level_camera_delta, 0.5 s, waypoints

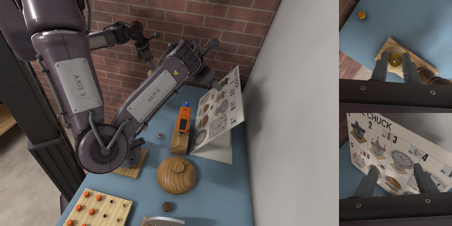R 194 362 578, 66 67 34, 46 0 -89, 60. L -52 476 879, 39 91 11, 28 0 -96, 23. Base. Camera 680, 5 67 74, 100 -8 0

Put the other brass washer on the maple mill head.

R500500500 L500505500500500500517 B500500500
